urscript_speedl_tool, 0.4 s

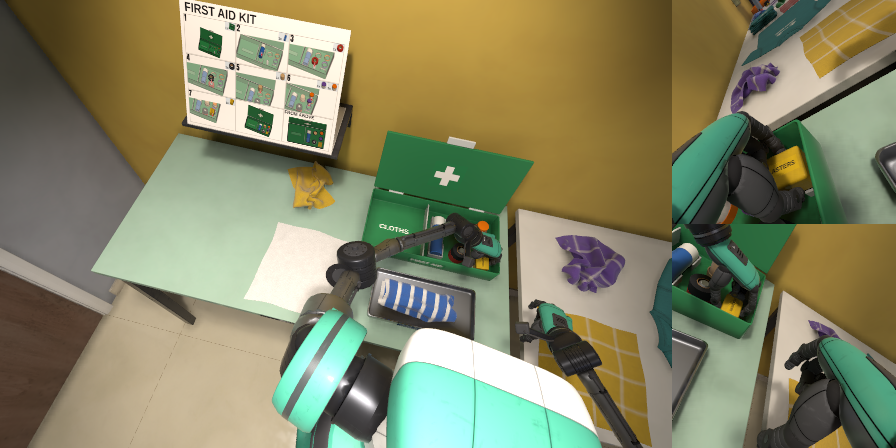R 557 875 203, 3 100 7, 45 -8 89, 54, tips 14 0 124, 15 93 126, 6 44 74, -10 40 66, -21 39 60. L 522 976 413, 16 98 -6, -98 17 11, 23, tips 16 -19 124, 16 -69 125, 6 -45 62, -10 -43 56, -22 -42 51. Base. Camera 1019, 5 87 48, 100 -5 0

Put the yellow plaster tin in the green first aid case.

speedl(in_tool([0.000, 0.000, 0.000, 0.00, 0.00, 0.00]), a=5) # right
rq_move(114) # right
set_thumb([0.000, 0.000, 0.000]) # right
set_index([0.000, 0.000, 0.000]) # right
set_middle([0.000, 0.000, 0.000]) # right
set_ring([0.000, 0.000, 0.000]) # right
set_little([0.000, 0.000, 0.000]) # right
speedl(in_tool([0.000, 0.001, 0.008, -0.01, 0.00, 0.00]), a=5) # left
rq_move(234) # left
set_thumb([0.000, 0.000, 0.000]) # left
set_index([0.000, 0.000, 0.000]) # left
set_middle([0.000, 0.000, 0.000]) # left
set_ring([0.000, 0.000, 0.000]) # left
set_little([0.000, 0.000, 0.000]) # left
set_base([0.000, 0.000, 0.000])
